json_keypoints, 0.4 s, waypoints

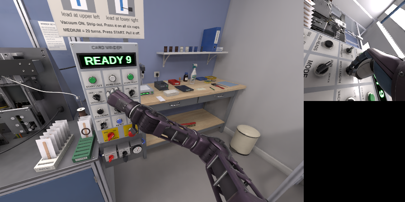R 588 -31 317, 100 2 0, -2 86 51, 3, tips 11 30 105, 19 44 105, 4 48 106, -11 40 103, -23 41 92. Base. Head -20 26. Camera 138 -34 496, 85 -31 -44, -34 -94 0
{"arm": {"points": [468.5, -32.9, 317.4, 588.6, -40.5, 311.3, 588.3, -20.5, 323.0], "thumb": [10.9, 30.1, 104.6], "index": [19.1, 43.8, 105.5], "middle": [3.7, 48.1, 105.6], "ring": [-10.9, 39.6, 102.6], "little": [-23.0, 41.1, 92.0]}, "base": [0.0, 0.0, 0.000], "head": [-0.350, 0.449]}

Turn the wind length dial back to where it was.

{"arm": {"points": [468.6, -33.1, 316.7, 588.7, -36.6, 308.3, 588.5, -26.1, 325.4], "thumb": [15.0, 49.1, 96.7], "index": [17.0, 34.7, 101.5], "middle": [3.7, 40.1, 101.6], "ring": [-10.9, 39.5, 102.6], "little": [-22.9, 41.0, 92.0]}, "base": [0.0, -0.1, 0.000]}
